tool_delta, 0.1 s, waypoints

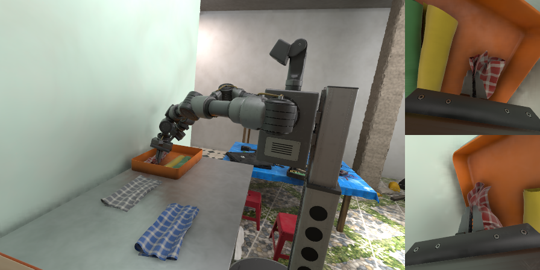R -195 349 1304, -59 79 18, 75 62 -23, 4. L -216 420 1156, -19 98 4, -96 -20 20, 4. Base. Camera 452, 2 21 98, 100 -8 0

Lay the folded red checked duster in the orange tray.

R500500495493500500498 L506505479499499503497
